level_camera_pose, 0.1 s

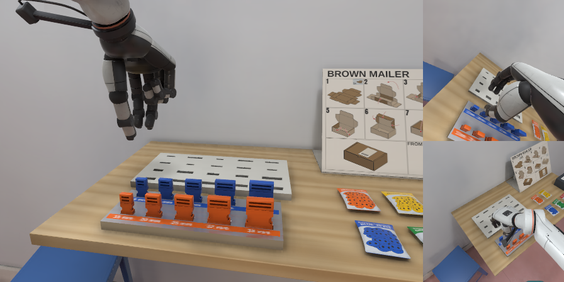R -150 140 571, 2 100 7, 19 -7 98, 43, tips 21 34 176, 34 98 178, 9 98 178, -14 57 93, -30 56 84. Base. Camera 318, 0 30 96, 100 1 0
R463535393502600507519493598043t500500500i500500500m500500500r500500500l500500500 B500500500

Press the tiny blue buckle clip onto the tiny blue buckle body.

done
